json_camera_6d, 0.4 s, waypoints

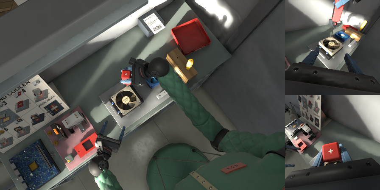R -87 -89 1132, -74 11 66, 5 -97 23, 42. L -137 154 1181, 28 -78 57, 95 29 -7, 81. Base. Camera 2135, 0 -23 -97
{"right": {"position": [-0.087, -0.089, 1.132], "rotation": [-0.667, -0.202, -0.717, 0.051, -0.973, 0.227], "gripper": 0.042}, "left": {"position": [-0.137, 0.154, 1.181], "rotation": [0.115, -0.561, -0.820, 0.954, 0.292, -0.066], "gripper": 0.081}, "base": [0.000, 0.000, 0.000]}

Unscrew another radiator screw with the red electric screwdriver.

{"right": {"position": [-0.086, -0.087, 1.139], "rotation": [-0.673, -0.193, -0.715, 0.041, -0.974, 0.223], "gripper": 0.031}, "left": {"position": [-0.136, 0.154, 1.181], "rotation": [0.115, -0.560, -0.820, 0.954, 0.292, -0.065], "gripper": 0.081}, "base": [0.000, 0.001, 0.000]}
